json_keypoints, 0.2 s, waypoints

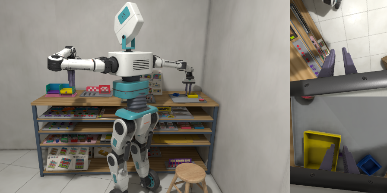R -1 -805 41, 0 -1 -100, 69 73 0, 24. L 350 331 240, 0 0 -100, -48 88 0, 22. Base. Camera -1100 1081 565, 65 -71 -26, -73 -68 2
{"right": {"points": [-2.1, -803.9, 161.0, -16.6, -820.5, 41.0, 13.6, -788.6, 41.0]}, "left": {"points": [350.2, 331.0, 359.8, 340.2, 349.7, 239.9, 360.4, 313.0, 239.8]}, "base": [0.0, 0.0, 0.000]}

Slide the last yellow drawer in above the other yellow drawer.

{"right": {"points": [-1.2, -803.5, 148.0, -15.6, -820.6, 28.1, 14.6, -788.6, 27.9]}, "left": {"points": [349.9, 331.2, 359.9, 339.9, 349.9, 240.0, 360.1, 313.2, 239.9]}}
